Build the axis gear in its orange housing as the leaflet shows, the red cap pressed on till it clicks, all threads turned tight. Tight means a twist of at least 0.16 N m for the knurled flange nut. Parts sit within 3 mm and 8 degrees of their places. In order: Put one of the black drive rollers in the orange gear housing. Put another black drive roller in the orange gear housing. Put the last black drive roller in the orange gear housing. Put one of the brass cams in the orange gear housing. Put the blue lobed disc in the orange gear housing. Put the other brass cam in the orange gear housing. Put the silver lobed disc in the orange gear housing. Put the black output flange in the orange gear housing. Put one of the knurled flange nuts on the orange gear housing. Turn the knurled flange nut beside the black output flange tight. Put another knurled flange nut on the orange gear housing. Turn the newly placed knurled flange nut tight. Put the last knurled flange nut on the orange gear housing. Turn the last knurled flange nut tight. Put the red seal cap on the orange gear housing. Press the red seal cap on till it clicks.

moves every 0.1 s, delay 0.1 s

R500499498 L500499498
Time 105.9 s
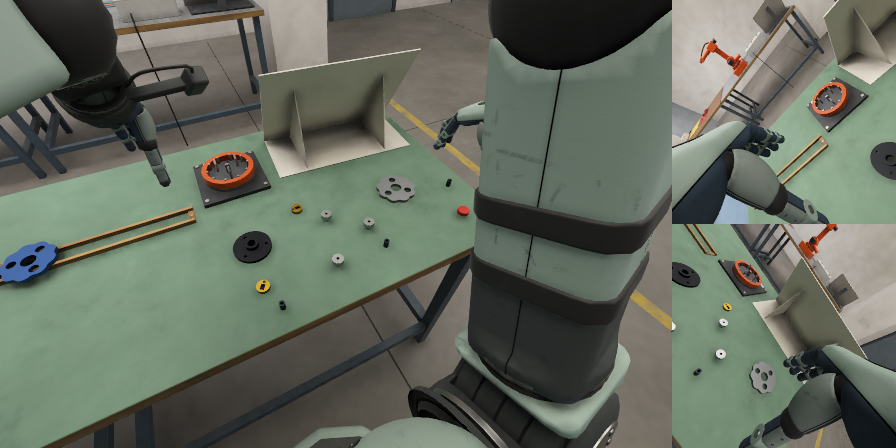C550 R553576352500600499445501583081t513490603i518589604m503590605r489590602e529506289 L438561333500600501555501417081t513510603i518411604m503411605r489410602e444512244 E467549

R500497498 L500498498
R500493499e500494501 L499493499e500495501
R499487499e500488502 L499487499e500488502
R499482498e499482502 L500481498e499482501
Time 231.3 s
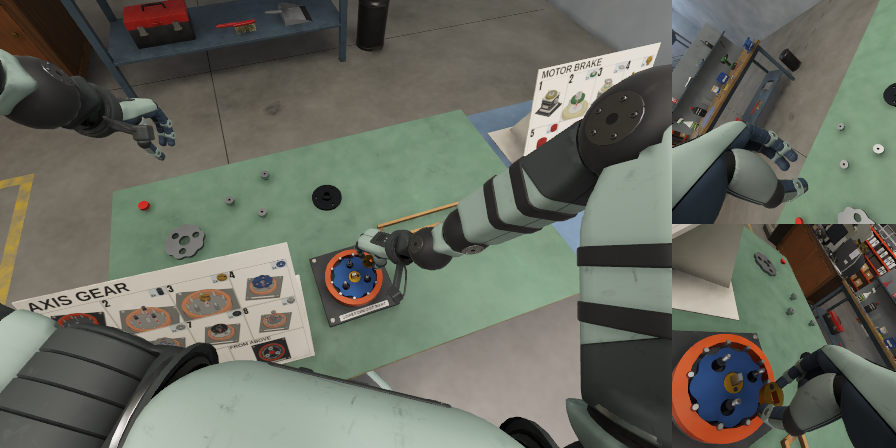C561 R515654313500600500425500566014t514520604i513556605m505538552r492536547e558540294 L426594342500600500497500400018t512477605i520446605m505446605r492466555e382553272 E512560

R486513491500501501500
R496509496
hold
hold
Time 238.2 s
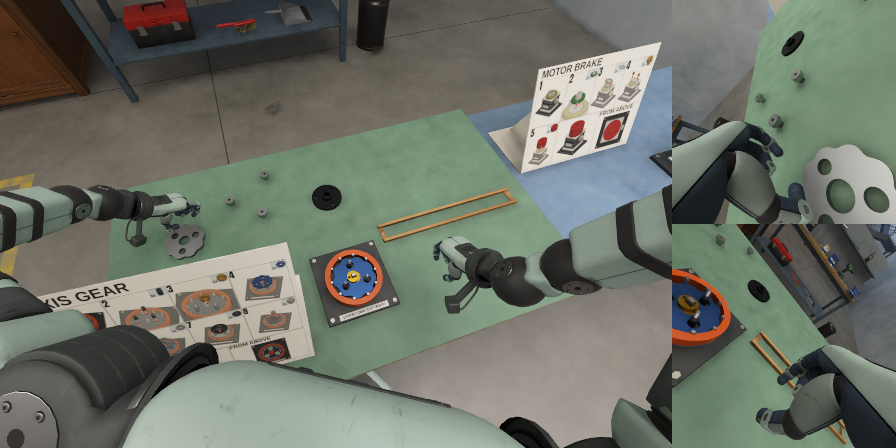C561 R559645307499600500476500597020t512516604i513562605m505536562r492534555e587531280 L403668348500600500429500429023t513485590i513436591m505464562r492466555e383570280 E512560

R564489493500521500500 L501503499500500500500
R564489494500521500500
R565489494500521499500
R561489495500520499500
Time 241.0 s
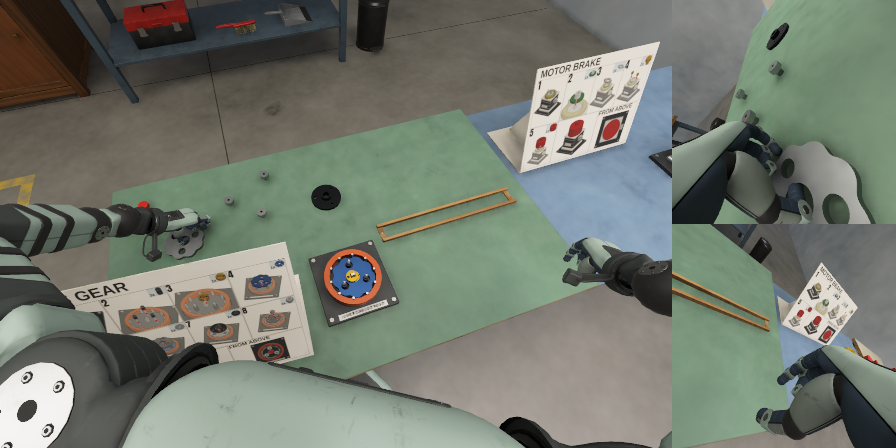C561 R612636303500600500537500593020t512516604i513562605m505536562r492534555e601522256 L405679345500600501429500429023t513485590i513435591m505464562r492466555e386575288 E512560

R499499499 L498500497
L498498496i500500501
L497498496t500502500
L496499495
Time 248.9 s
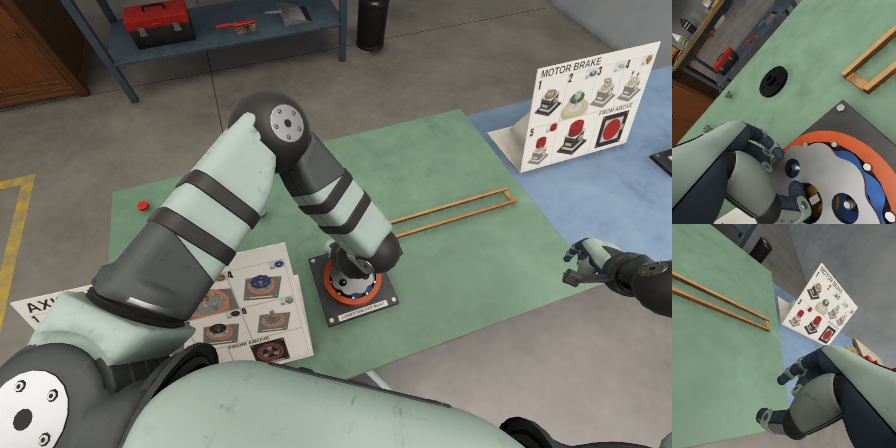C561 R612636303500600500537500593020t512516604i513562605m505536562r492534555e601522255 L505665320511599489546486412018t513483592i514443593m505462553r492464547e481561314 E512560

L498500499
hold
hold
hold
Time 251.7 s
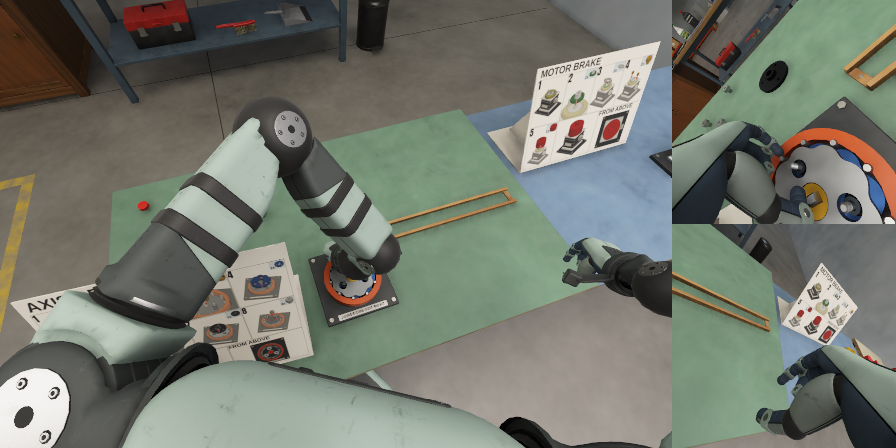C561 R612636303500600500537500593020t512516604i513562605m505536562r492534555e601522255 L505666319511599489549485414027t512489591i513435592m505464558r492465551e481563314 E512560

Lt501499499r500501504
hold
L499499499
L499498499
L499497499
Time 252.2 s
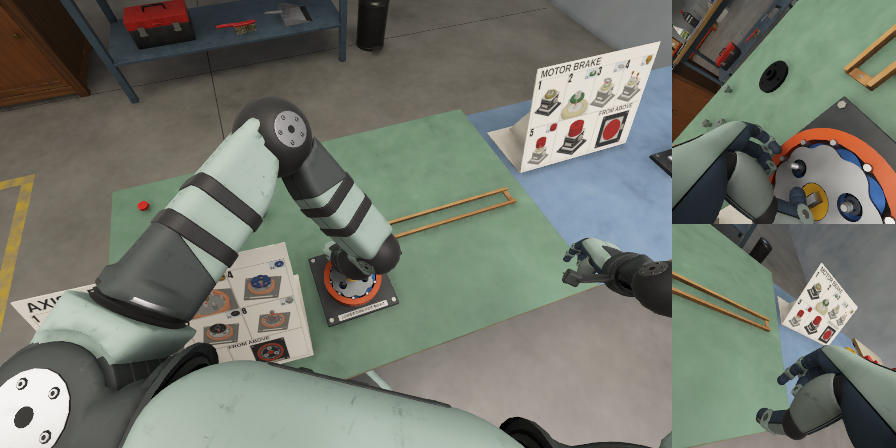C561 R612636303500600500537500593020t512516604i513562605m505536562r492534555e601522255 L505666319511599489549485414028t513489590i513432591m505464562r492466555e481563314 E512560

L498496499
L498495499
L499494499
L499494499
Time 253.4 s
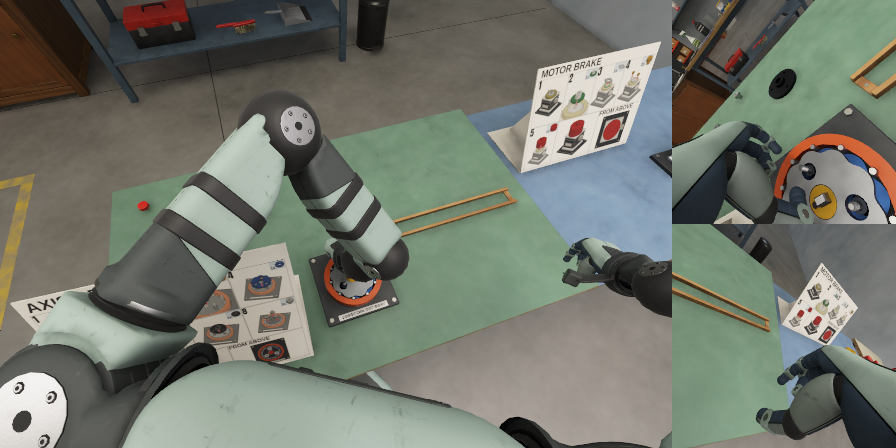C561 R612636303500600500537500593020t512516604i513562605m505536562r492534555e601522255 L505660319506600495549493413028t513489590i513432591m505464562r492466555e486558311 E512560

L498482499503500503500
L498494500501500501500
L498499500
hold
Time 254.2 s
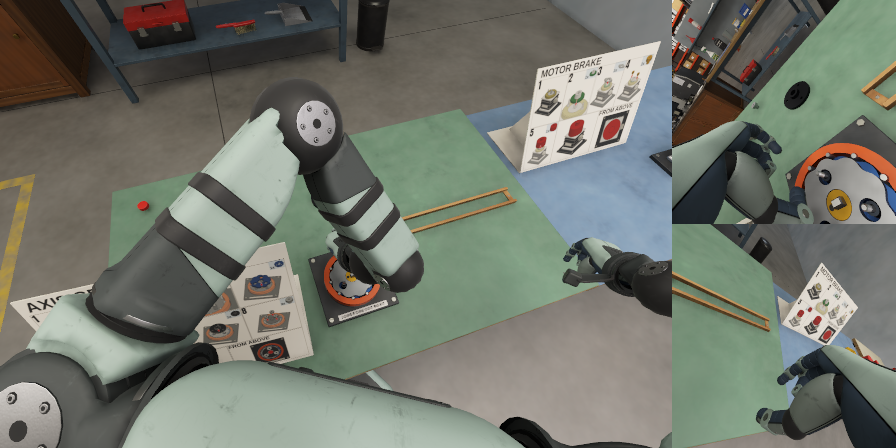C561 R612636303500600500537500593020t512516604i513562605m505536562r492534555e600522255 L505653319500600501549500413030t513490592i513430594m505464564r492466555e490552307 E512560

L498500500t499519510i506483508m500456538
Lt499514504i505491503m501455524
Lt499509500i504496500m501466508
Lm501483500
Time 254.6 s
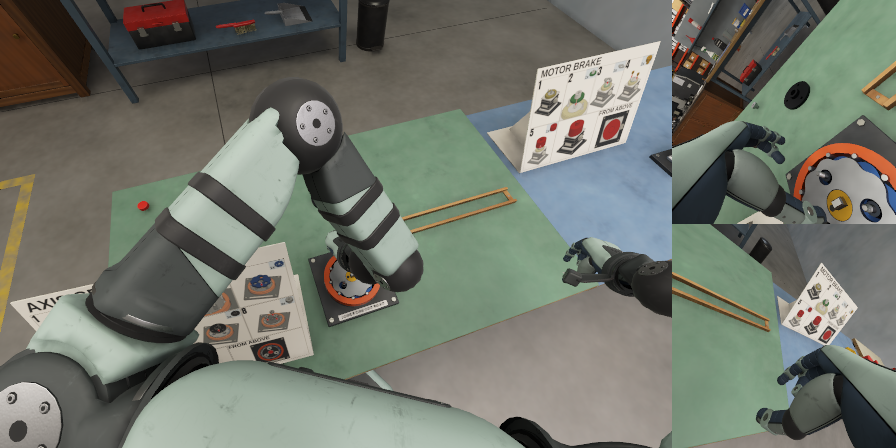C561 R612636303500600500537500593020t512516604i513562605m505536562r492534555e600522255 L505653319500600501549500413078t513508604i519412605m505422606r492466555e490552307 E512560

Li501499500
hold
L499499500500501500500t500498501i500502501m500502500
L498499506500504500500t500495501i500505501m500506500
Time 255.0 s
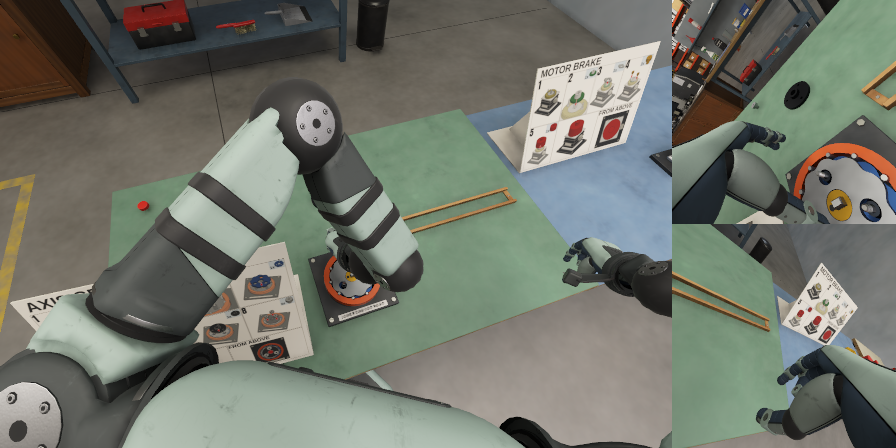C561 R612636303500600500537500593020t512516604i513562605m505536562r492534555e600522255 L505653319500600501549500413081t513511603i520412605m506411605r492466555e490552307 E512560

L498500515500509500500t500492501i500508501m500509500
L497500526500516500500t500490501i500510500m500510500
L496500535500521500500t500490501i500510500m500511500
L495501544500527499500i500510499m500511500
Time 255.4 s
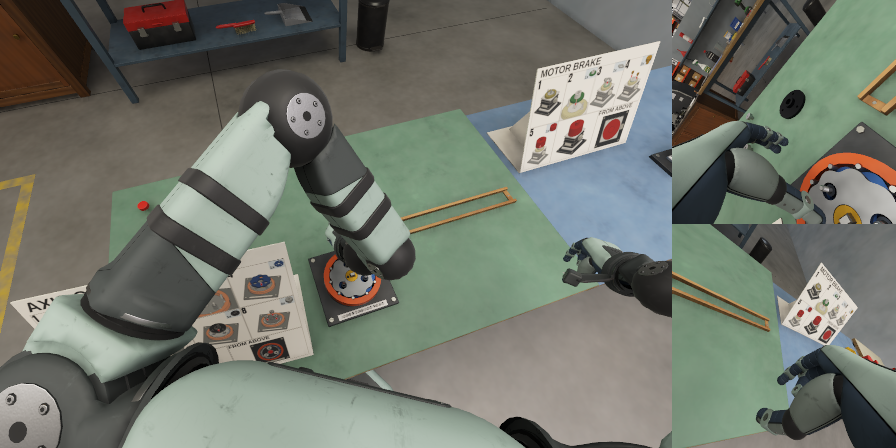C561 R612636303500600500537500593020t512516604i513562605m505536562r492534555e600522256 L504653327500600500534500406069t512503604i520422606m505421605r492466555e483550311 E512560

L495502550500531499500t500496499i500510500m500510500
L494504553500533499500t500497498i500504500m500505500
L493506555500533499500t500494499i500503500m500504500
L490508557501532499500t500501500i500502500
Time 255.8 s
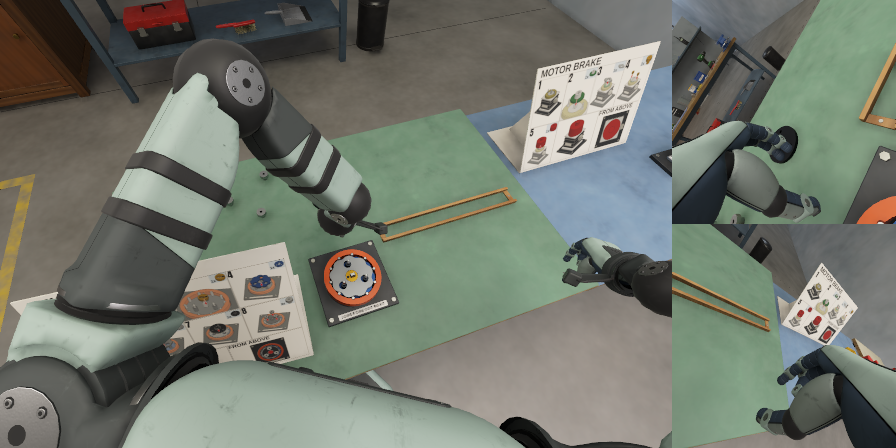C561 R612636303500600500537500593020t512516604i513562605m505536562r492534555e601522255 L502655348500600500491500400051t513495605i520431605m505431605r492466555e464548317 E512560

L485509557501529499500t500492500i500506499m500506499r500500499
L478510550501519499500t500498500i500501500m500501500r500500501
L473510540500509499500t500496500
L478513525t500498500r500500501
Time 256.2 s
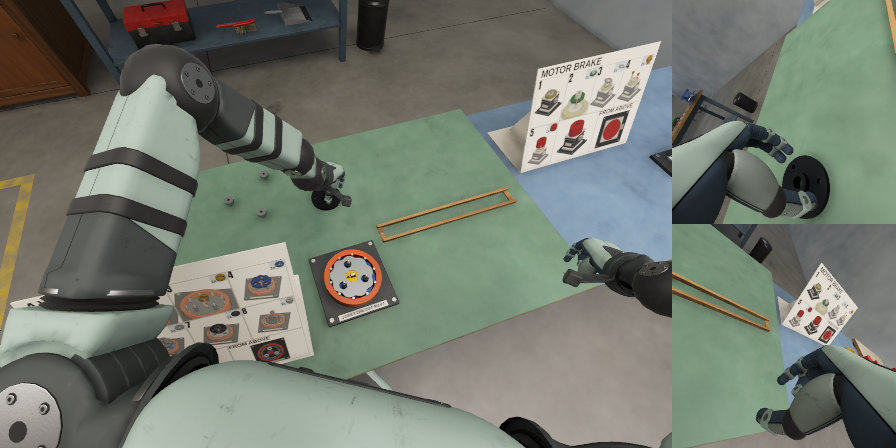C561 R612636303500600500537500593020t512516604i513562605m505536562r492534555e601522255 L497658369500600501460501409042t513490605i520435605m505435605r492466555e455552320 E512560

L485513515500501500500
L494508505
L497503501
L499500499
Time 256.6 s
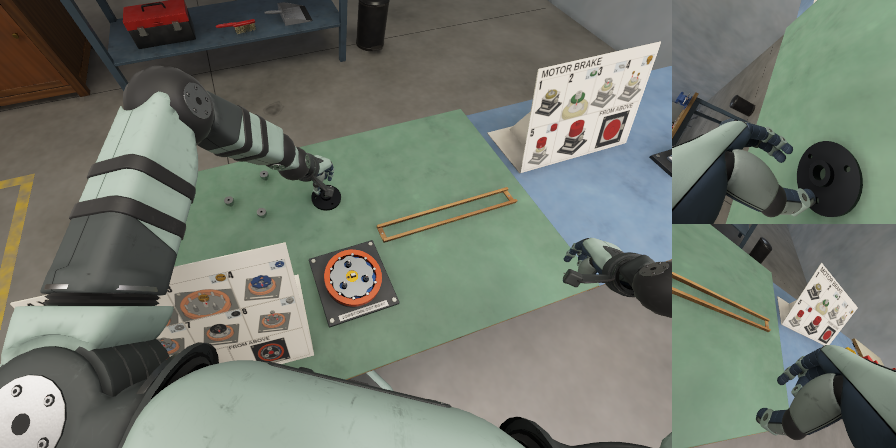C561 R612636303500600500537500593020t512516604i513562605m505536562r492534555e601522255 L490663376500600500457500410043t513489605i520433605m505433605r492466556e452559321 E512560

hold
L500500499
L502506497500499499500
L505513495
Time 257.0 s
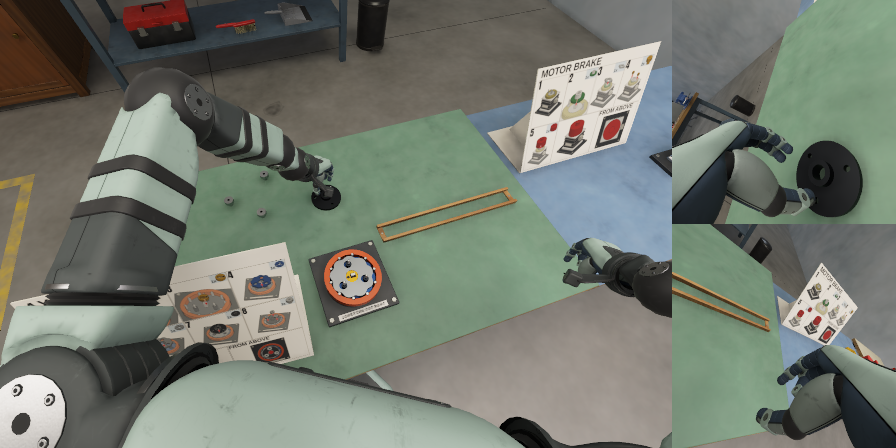C561 R612636303500600500537500593020t512516604i513562605m505536562r492534555e601522255 L490663377500600501457500410042t513489605i520433605m505433605r492466556e452559321 E512560

L505517495500499500500
L503517497
L501514499
L499512499
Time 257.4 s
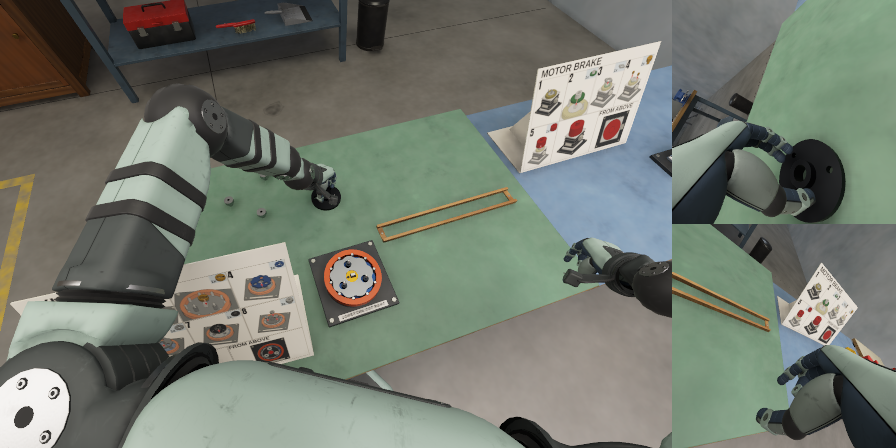C561 R612636303500600500537500593020t512516604i513562605m505536562r492534555e601522255 L492670375500600500458500409042t513489605i520433605m505433605r492466556e454564322 E512560

L499506499
hold
Lm500499500
L499500499
Lt500498500i500502500m500501500
Lt500495500i500505500m500505500
hold
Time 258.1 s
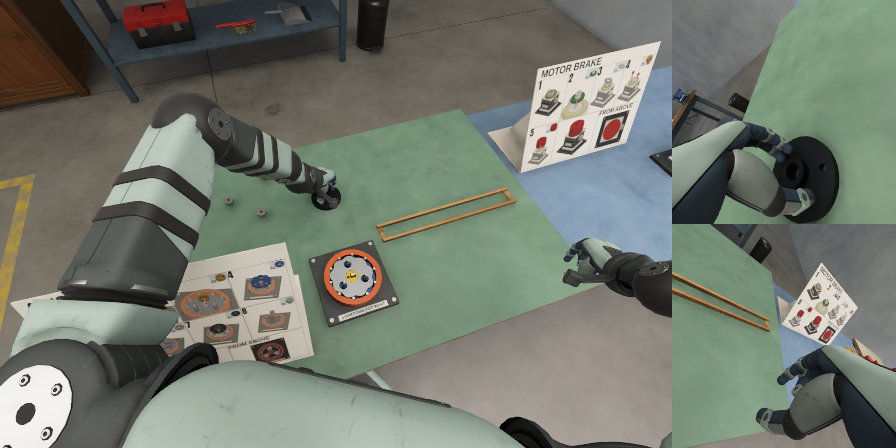C561 R612636303500600500537500593020t512516604i513562605m505536562r492534555e601522255 L492673375500600500458500409042t512488605i520433605m505433605r492466556e455567322 E512560

Lt500495500i500505500m500505500
Lt500495500i500505500m500505500
Lt500495500i500505500m500505500
Lt500495500i500505500m500505500
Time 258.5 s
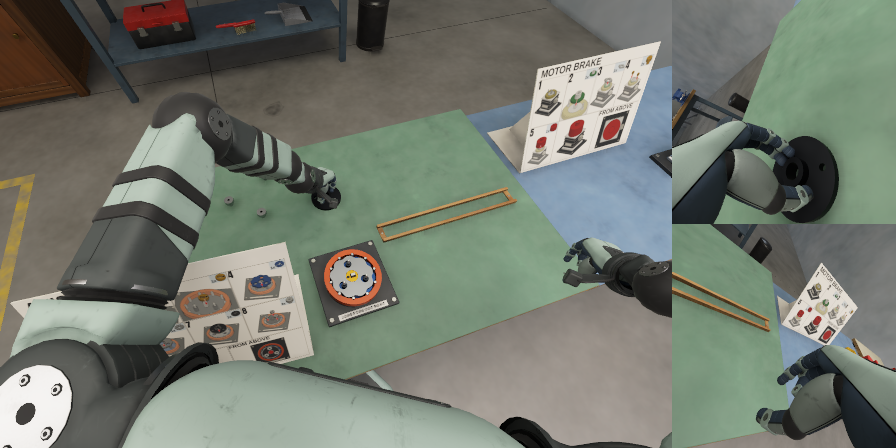C561 R612636303500600500537500593020t512516604i513562605m505536562r492534555e601522255 L492673375500600500458500409033t513485605i520439605m505439605r492466556e455567322 E512560

Lt500494499i500505500m500505500
Lt500494499i500505500m500502500
Lt500498500i500501500
Lt501491498i499504499m500503499r500500499
Lt501483496i499507498m500507498r500500497
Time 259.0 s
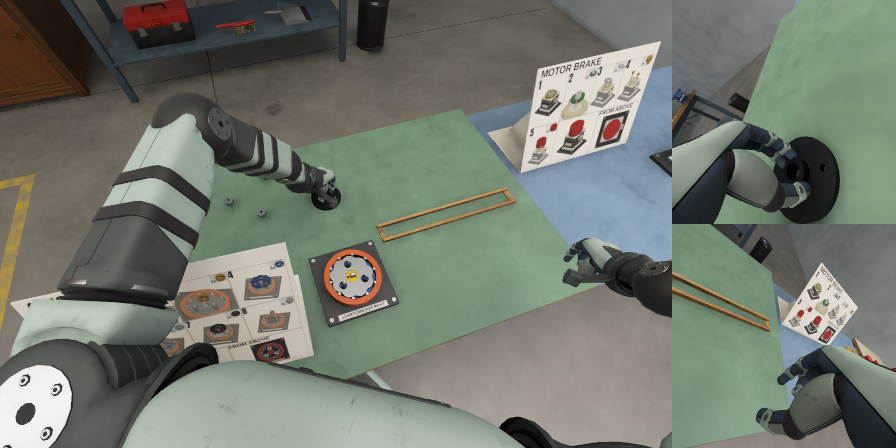C561 R612636303500600500537500593020t512516604i513562605m505536562r492534555e601522255 L492673375500600501458500409025t513481605i520444606m505444605r492466556e455567322 E512560

L499499499t502478493i499510497m499509496
L499492499
L499483498500499500500i498511497m499510496r500500498
L501471491501495500500t501481494m500511496r500500498
L504464480500489500500r500500498
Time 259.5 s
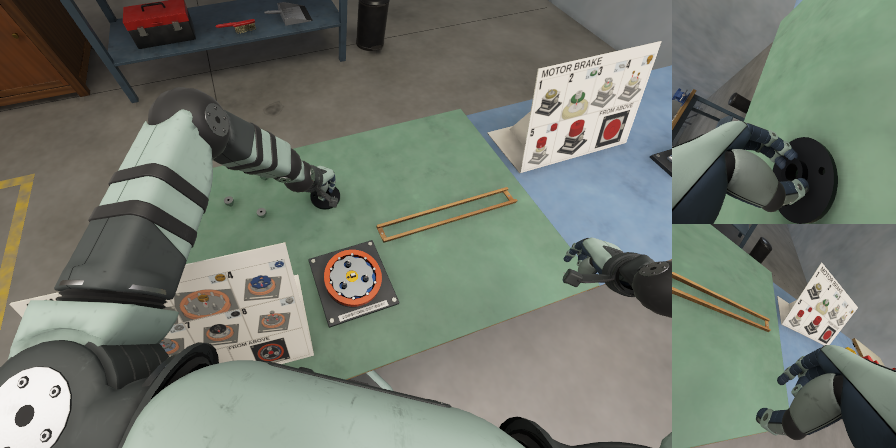C561 R612636303500600500537500593020t512516604i513562605m505536562r492534555e601522254 L492669374500600500460500409021t513478604i520445605m504444605r492466552e454561321 E512560

L509466464500481500500
L512473451500475500500r500500498
L514479445500476500500e524485493
L514481445500478500500e530490492
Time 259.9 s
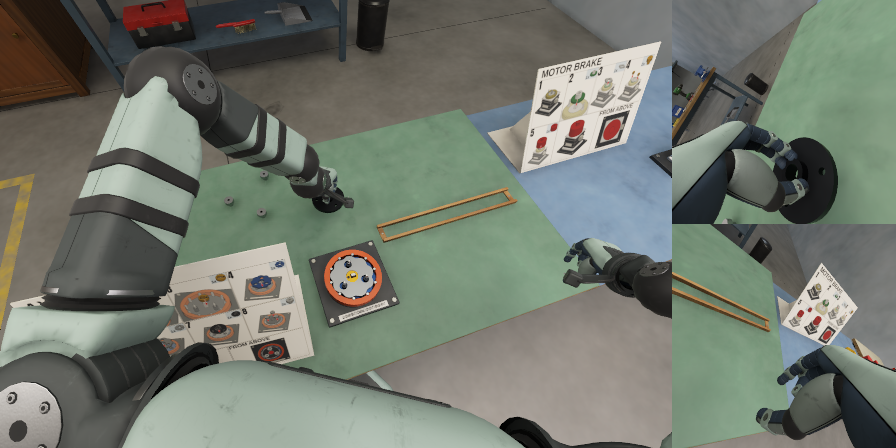C561 R612636303500600500537500593020t512516604i513562605m505536562r492534555e601522255 L496657359500600500486500401021t513478604i520446605m505444605r492466550e460550318 E512560

L515485445500481500500r500499498
L515489444500484501500
L515493442500485501500
L515496442500485501500
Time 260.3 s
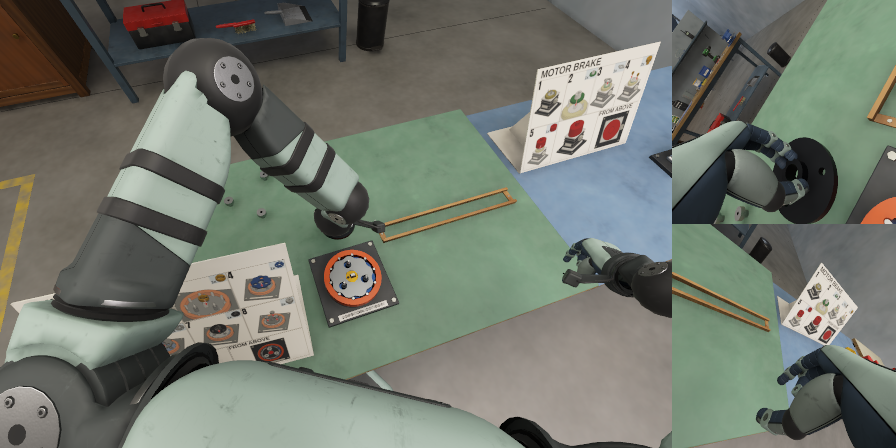C561 R612637303500600500537500593020t512516604i513562605m505536562r492534555e601522255 L502652339501600501509500400021t513478604i520446605m505444605r492466548e472548315 E512560

L514500447500487500500r500499499
L513503454500489500500
L508507468500492500500
L504511482500495500500
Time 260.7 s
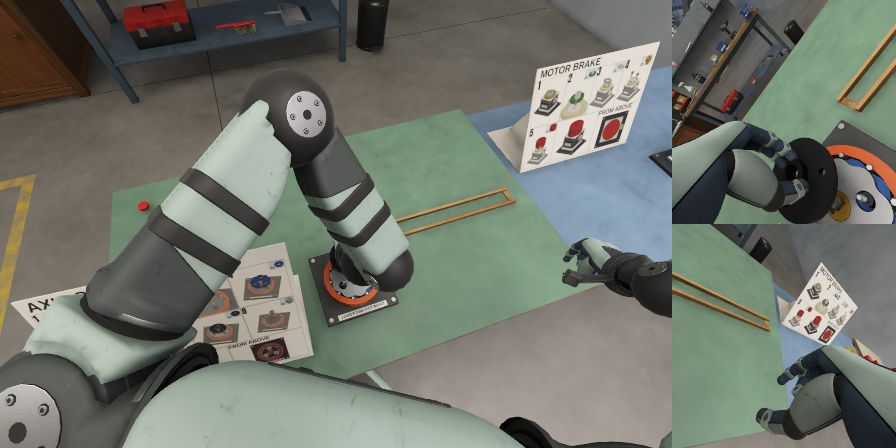C561 R612637303500600500537500593020t512516604i513562605m505536562r492534555e600522256 L508652318500600501527501404021t513478604i520446605m505444605r492465547e489551307 E512560

L500508493
hold
hold
hold
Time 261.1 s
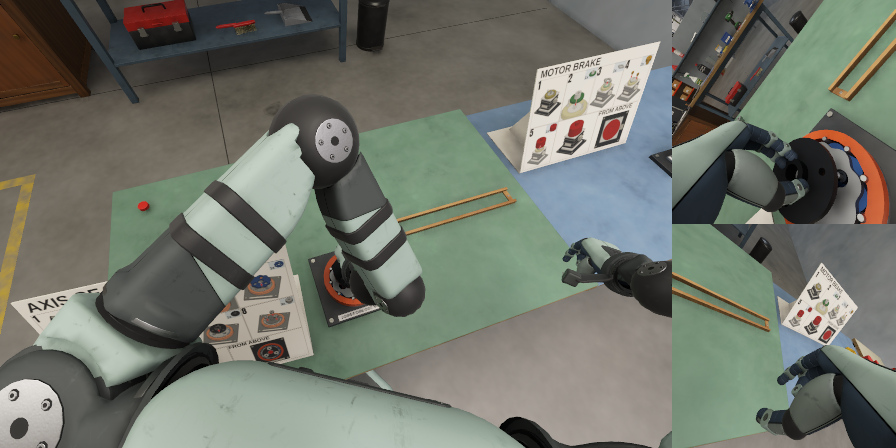C561 R612637303500600500537500593020t512516604i513562605m505536562r492534555e600522255 L510656313500600501532501405021t513478604i520446605m505444605r492464547e494555305 E512560

L501500497500501500500
L501501497
L501501497500501500500t500481495m500512495r499499500
hold
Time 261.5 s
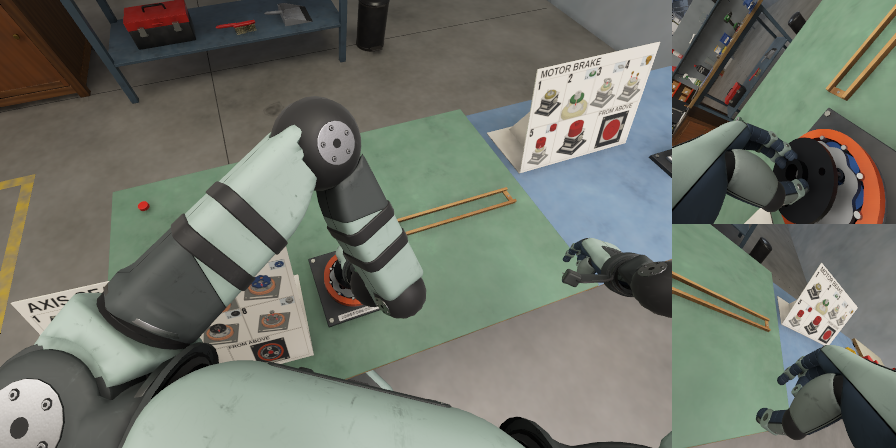C561 R612637303500600500537500593020t512516604i513562605m505536562r492534555e601522256 L510656313500600501531501405021t513478604i520446605m505444605r492464547e495556304 E512560

hold
hold
L498500499500501500500
L498503499
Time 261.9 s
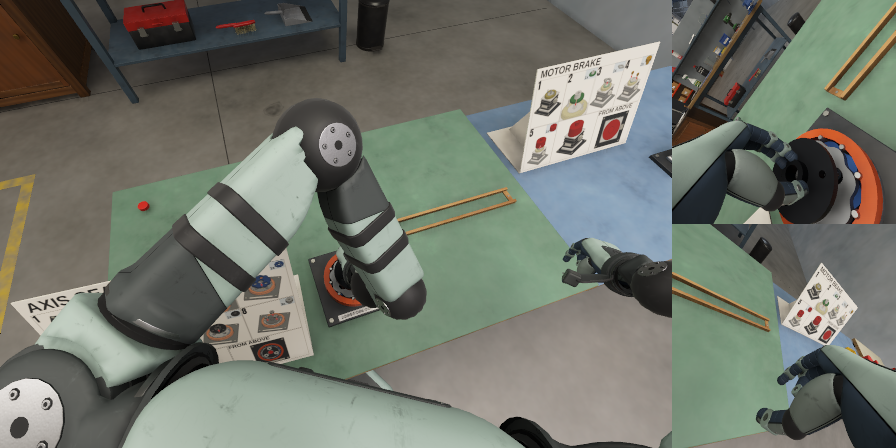C561 R612637303500600500537500593020t512516604i513562605m505536562r492534555e601522255 L510656313500600501530501405021t511479605i520447605m505444605r491464547e495556304 E512560

L499504499
L499504499
Lt503480494i499508497
L499504499
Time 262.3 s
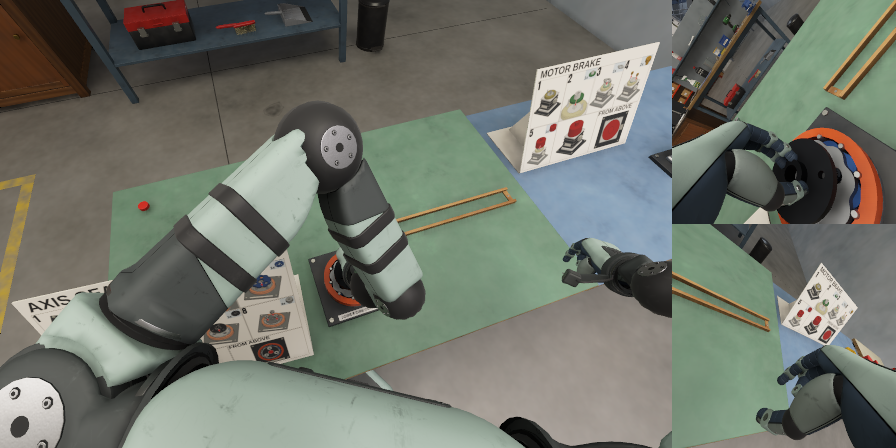C561 R612637303500600500537500593020t512516604i513562605m505536562r492534555e601522256 L510657313500600501530501405020t511479605i520447605m505444605r491464547e495557305 E512560

hold
hold
L499501499
L499498499
hold
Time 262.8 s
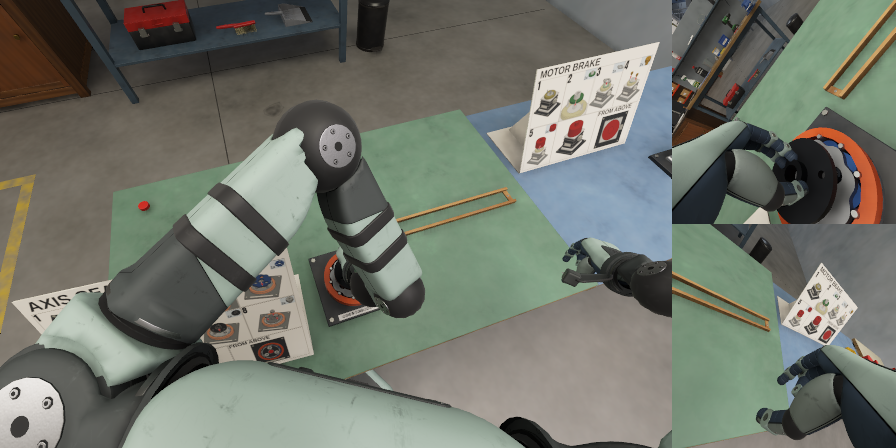C561 R612637303500600500537500593020t512516604i513562605m505536562r492534555e601522256 L510657313500600500530500405020t511479605i520447605m505444605r491464547e495556305 E512560

L500500499500499500500
L499502499
L499504499
hold
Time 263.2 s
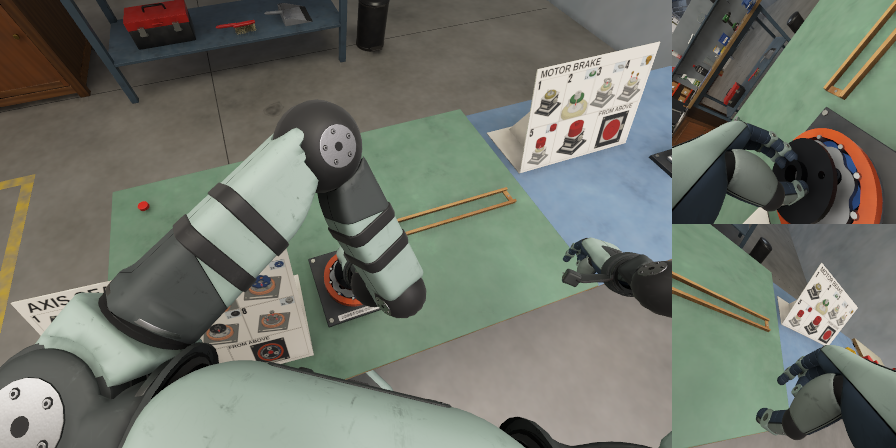C561 R612637303500600500537500593020t512516604i513562605m505536562r492534555e601522256 L510657313500600500531500405020t511479605i520447605m505444605r491464547e495556304 E512560

L499504499
hold
Lt504480494
L499503499
L499500499
L499498499
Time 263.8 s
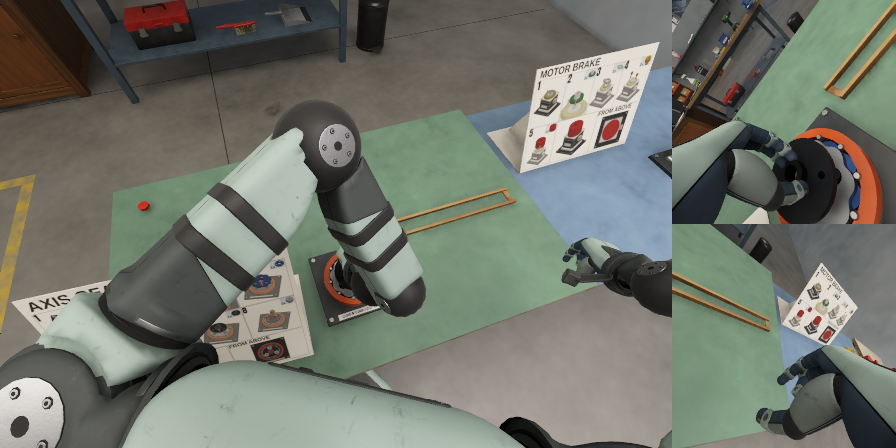C561 R612637303500600500537500593020t512516604i513562605m505536562r492534555e601522256 L511657313500600500530500405020t512479605i520447605m505444605r491464547e495556305 E512560

L499498499501501500500
L499499499501503500500
L499502498
L499504499
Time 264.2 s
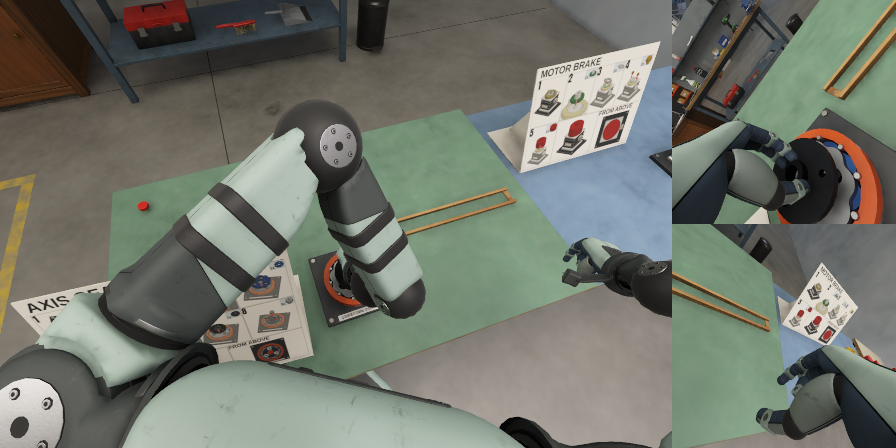C561 R612637303500600500537500593020t512516604i513562605m505536562r492534555e600522255 L510657313500600501529501404020t513479605i520447605m505445605r491464547e495556304 E512560

L499504499
hold
hold
L499501499
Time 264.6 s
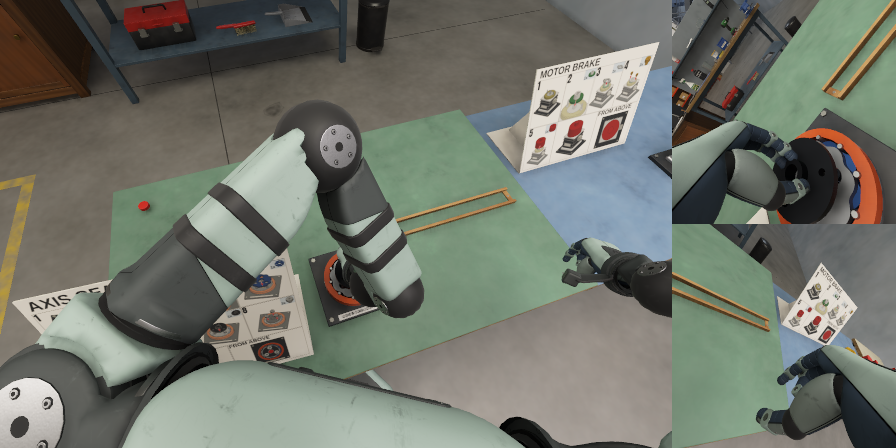C560 R612637303500600500537500593020t512516604i513562605m505536562r492534555e601522256 L511657314500600501528501404020t513479605i520447605m505445605r491464547e495556305 E512560

L499498499
L498498499500499500500
L498500499500498500500
L498502498
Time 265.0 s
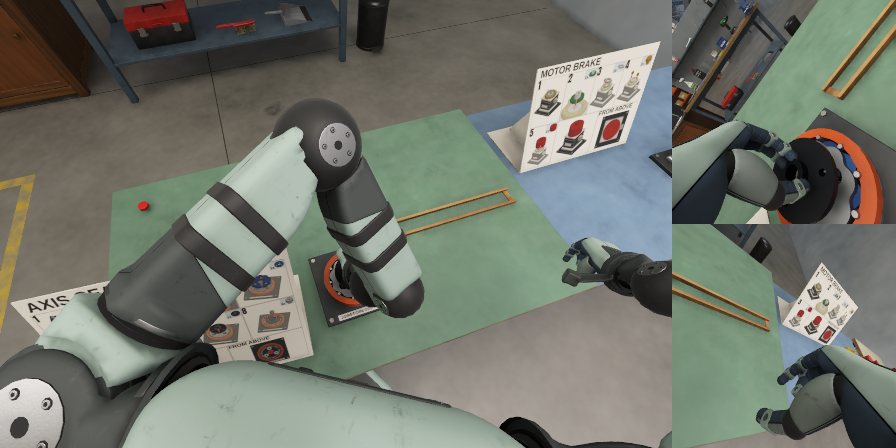C561 R612637303500600500537500593020t512516604i513562605m505536562r492534555e600522255 L510657313500600500529500404020t514479605i520447605m505445605r491464547e495556304 E512560

L498503498t500480494
L498504498
hold
hold
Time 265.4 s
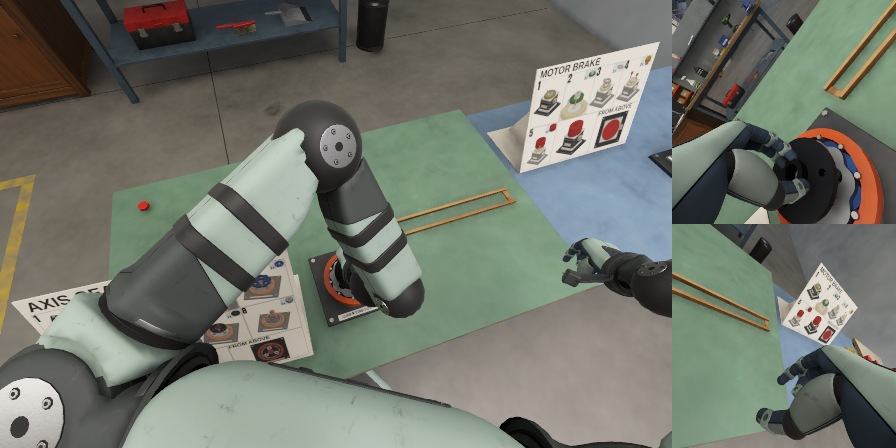C561 R612637303500600500537500593020t512516604i513562605m505536562r492534555e600522256 L510657313500600501530501404020t513478605i520446605m505444605r491464547e495556305 E512560

L499500499
L499497499500499500500
L498496499500495500500e499502501
L498497499501492500500
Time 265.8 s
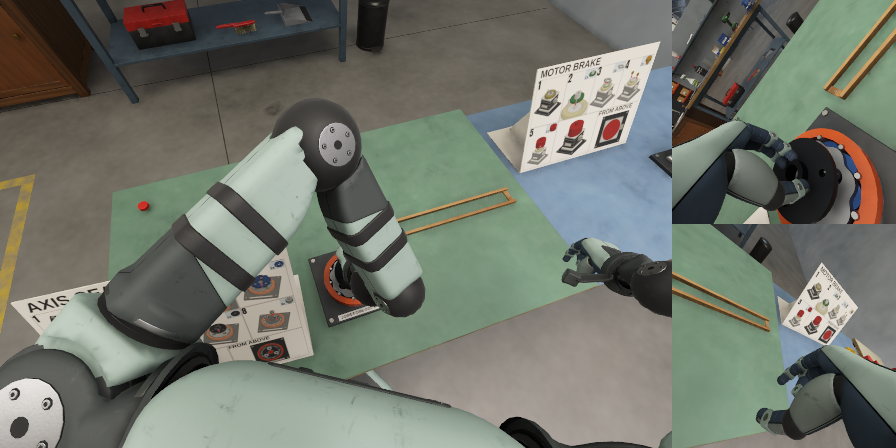C561 R612637303500600500537500593020t512516604i513562605m505536562r492534555e601522256 L510657313500600500531500405020t513479605i520447605m505444605r491464547e494556304 E512560

L499499499501491500500
L499501498500492500500
L499502499500495500500
L499504500e497509504
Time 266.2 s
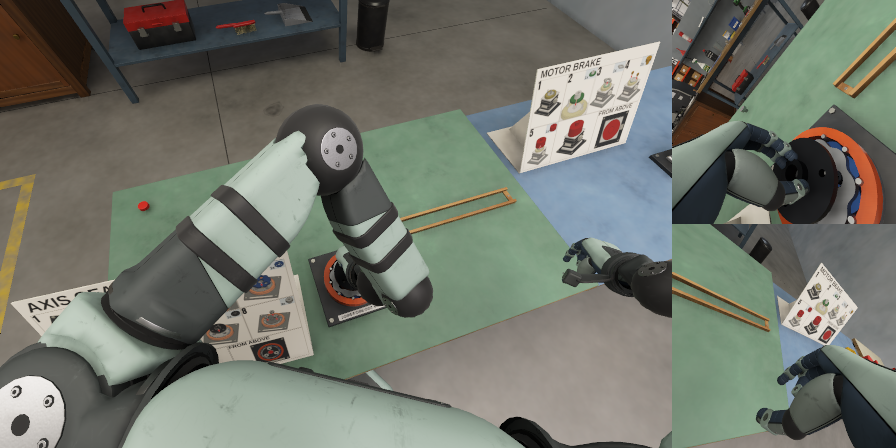C561 R612637303500600500537500593020t512516604i513562605m505536562r492534555e600522256 L510658313500600500542500409020t513479605i520447605m505444605r491464547e495558304 E512560

hold
hold
hold
hold
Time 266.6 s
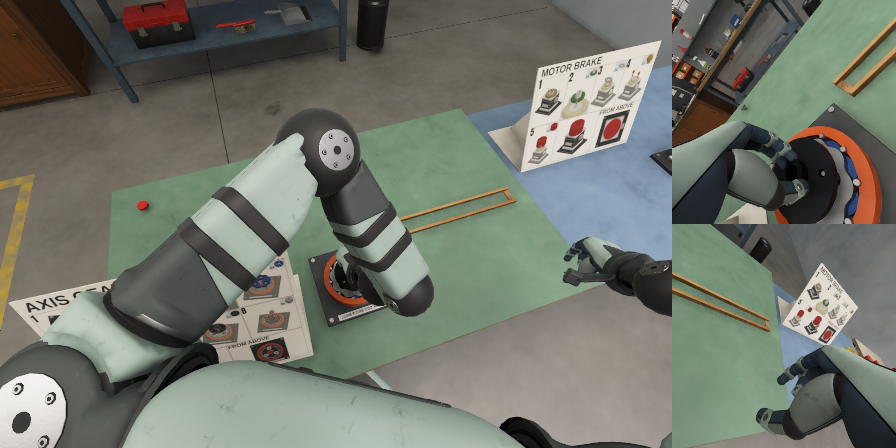C561 R612636303500600500537500593020t512516604i513562605m505536562r492534555e600521255 L510658313500600500543500409020t513479605i520447605m505444605r491464547e495559305 E512560

L499503499
L499507499
L498508499
L498505499
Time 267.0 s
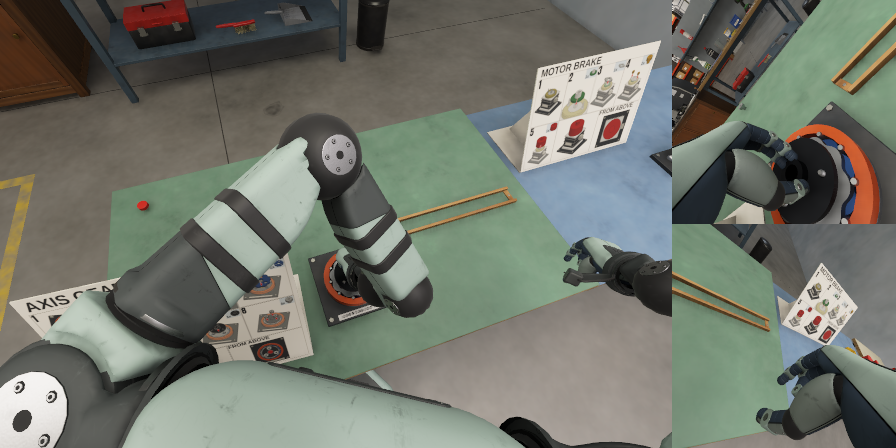C561 R612636303500600500537500593020t512516604i513562605m505536562r492534555e600522255 L510660313500600501543501409020t513478605i520446605m505444605r491464547e495561305 E512560

L498503499
hold
hold
L499500499t500485496i499506498m500509496
Lt500495499i500502500m500503499
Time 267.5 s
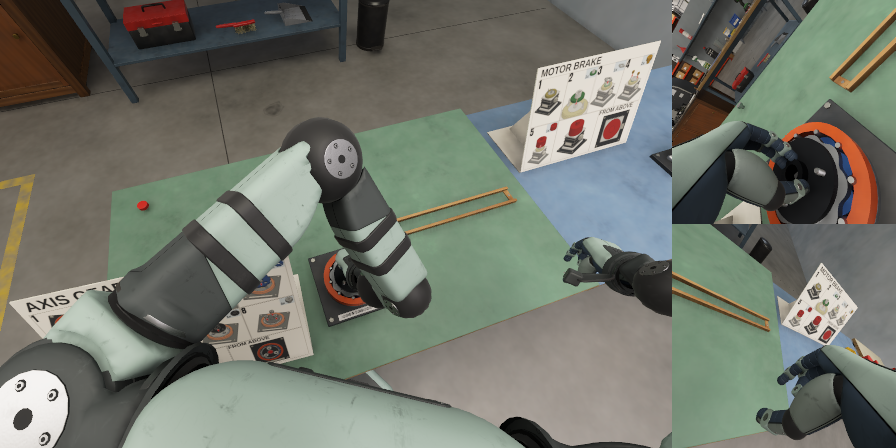C561 R612636303500600500537500593020t512516604i513562605m505536562r492534555e600522255 L510662313500600501543501410022t513479605i520446605m505444605r491464547e495562305 E512560

Lt500501500i500499500m500499500
hold
Lt500501500i500499500m500499500
Li500499500m500499500
Lt500503500i500497500m500497500
Lt500506500i500493500m500494500r500501502
Lr500501504
Lt500503500i500495500m500497500r500501504
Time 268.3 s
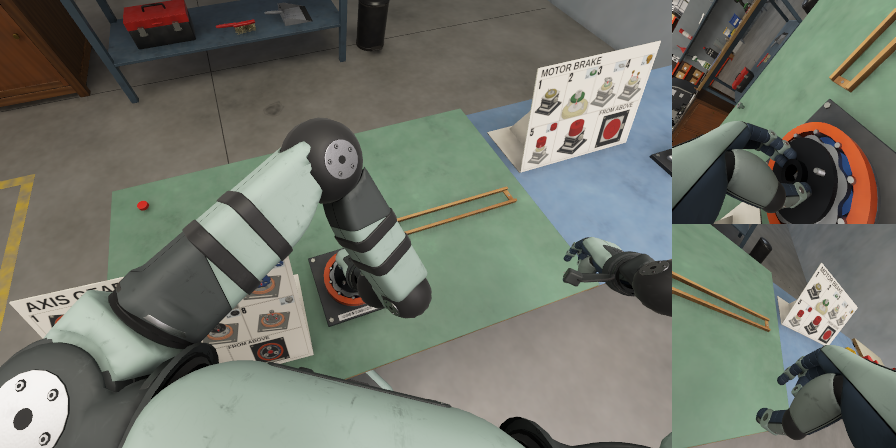C561 R612636303500600500537500593020t512516604i513562605m505536562r492534555e600522255 L510662313500600501543501409032t513484605i520441605m505439605r491464548e495562305 E512560

Lt500500499r500501505
Lt500499500r501501504
L499498500t500499500i499498500r501501504
L498490500m500499500
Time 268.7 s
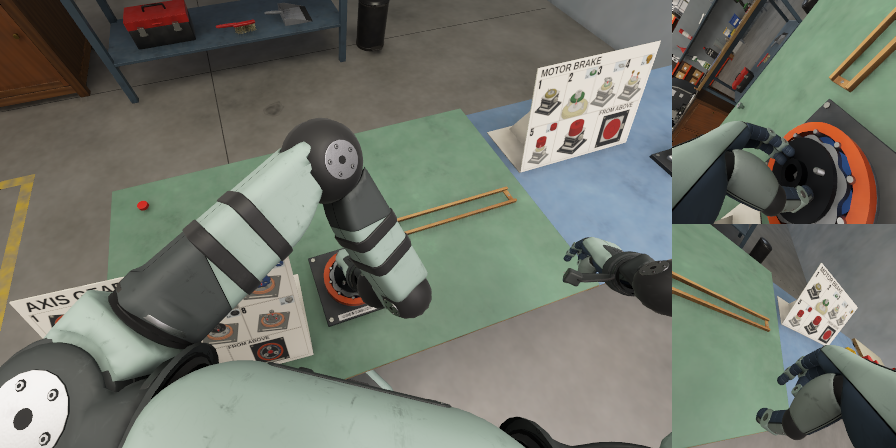C561 R612636303500600500537500593020t512516604i513562605m505536562r492534555e600522255 L510662313500600501542501409035t513485604i520438605m505437605r491466554e495562305 E512560

L497481503e497480499
L494478515e491471501
L491480530
L485488546m500501500
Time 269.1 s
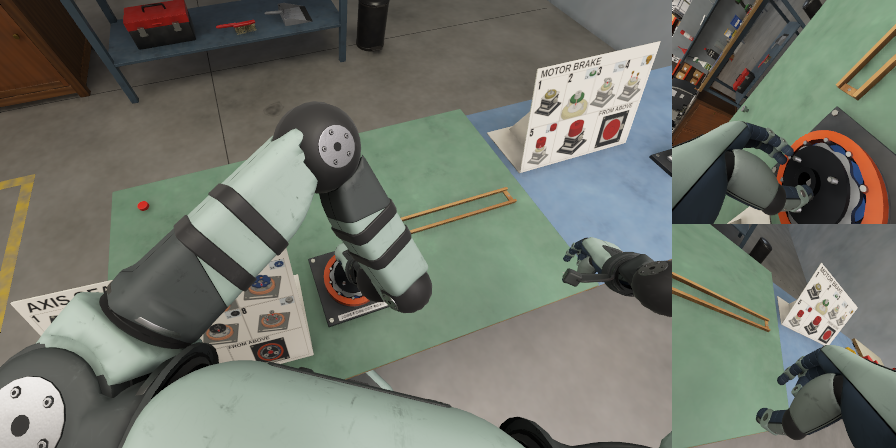C561 R612636303500600500537500593020t512516604i513562605m505536562r492534555e600522256 L509656316500600501542501409036t513485605i519437605m505436605r492466555e494556305 E512560

L478495556
L467500556i501500500
L458502551
L453503546
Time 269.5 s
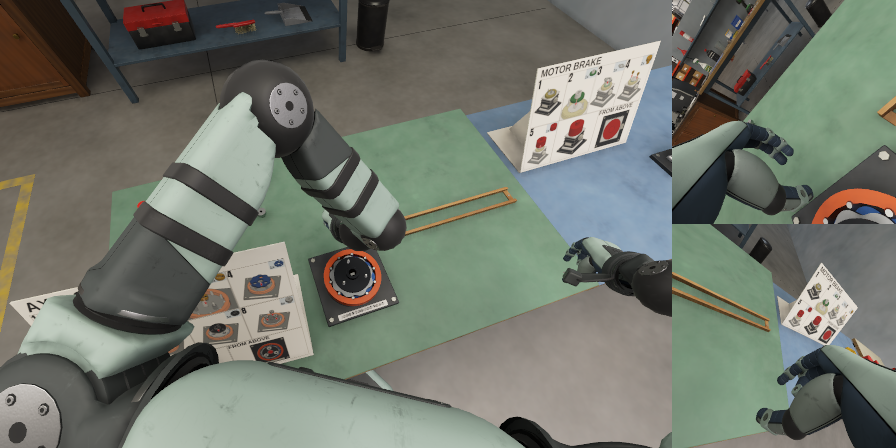C561 R612636303500600500537500593020t512516604i513562605m505536562r492534555e600522255 L498653339500600500543500410035t513485605i520436605m505437605r492466555e476550314 E512560

L452503546
L451504546
L452505546
L452505546
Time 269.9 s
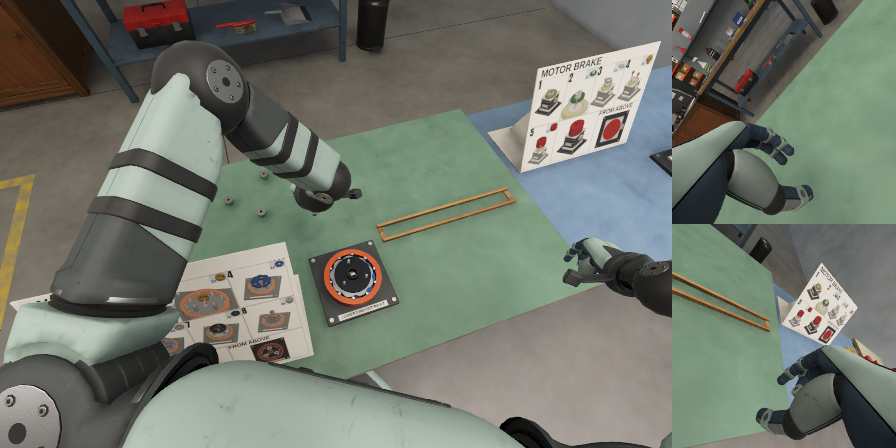C561 R612636303500600500537500593020t512516604i513562605m505536562r492534555e601522255 L479655359500600500543500410035t513485605i520437605m505437605r492466555e459550319 E512560

L453505545
L452504546
L453505545
L457504541
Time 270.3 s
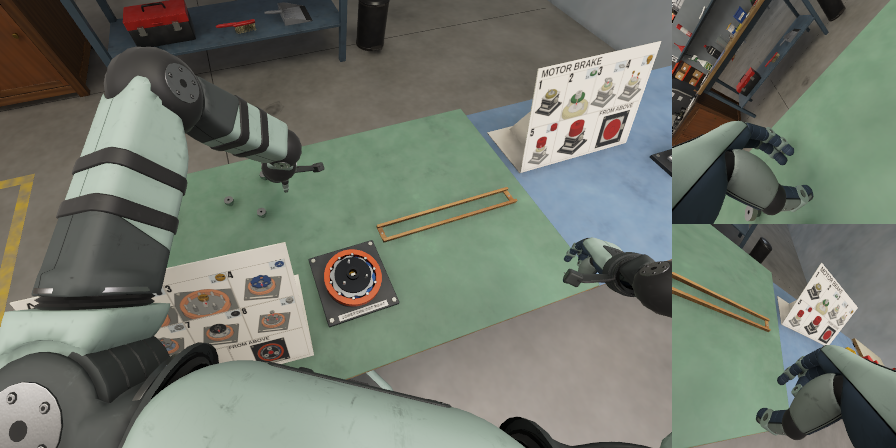C561 R612636303500600500537500593020t512516604i513562605m505536562r492534555e601522255 L459657378500600500543500410035t513485605i520437605m505437605r492466555e447555320 E512560

L463505534
L474508524
L484511514
L493507506
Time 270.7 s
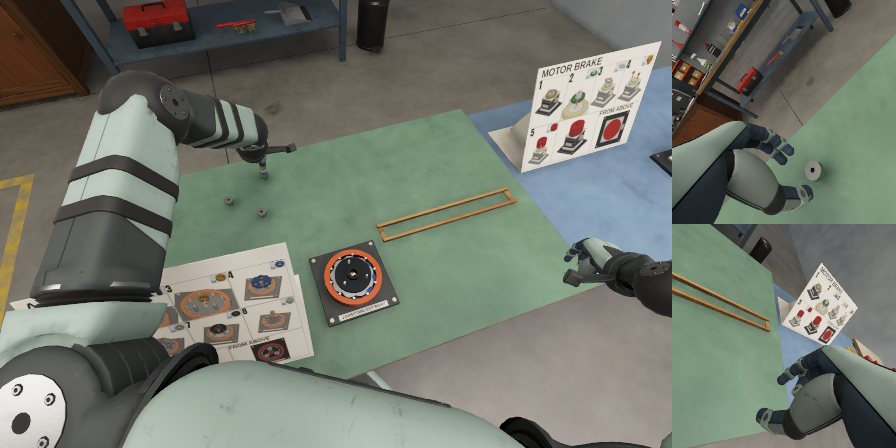C561 R612636303500600500537500593020t512516604i513562605m505536562r492534555e601522255 L446660391500600500542500409035t513485605i520437605m505437605r492466555e444563321 E512560

hold
hold
L500500498
L500501499t500501500m500499500
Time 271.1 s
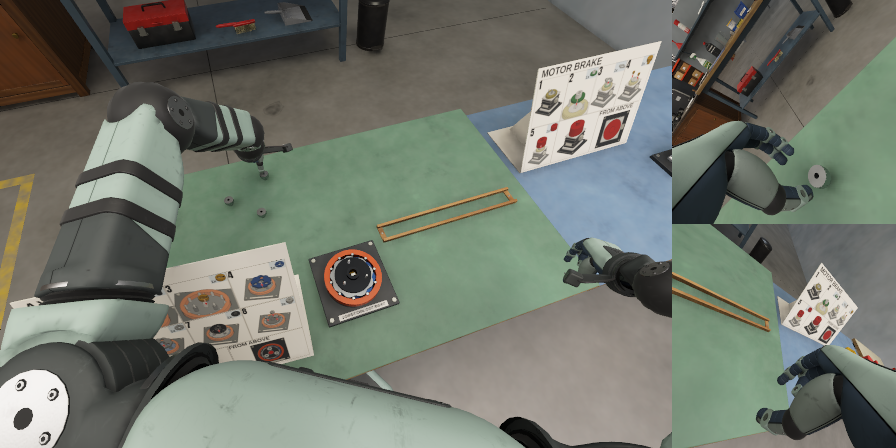C561 R612636303500600500537500593020t512516604i513562605m505536562r492534555e601522255 L444662393500600500542500409035t513485605i520437605m505437605r492466555e444563322 E512560

L502507499
L504514499
L504518499m500499500
L502517499
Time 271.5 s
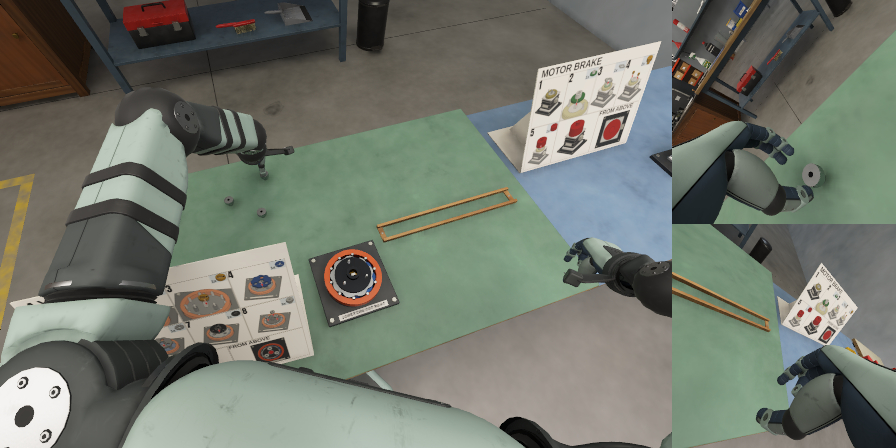C561 R612636303500600500537500593020t512516604i513562605m505536562r492534555e601522255 L446666393500600500543500410036t513486605i520437605m505436605r492466555e446568322 E512560

L501514499
L500511498
hold
L499501499
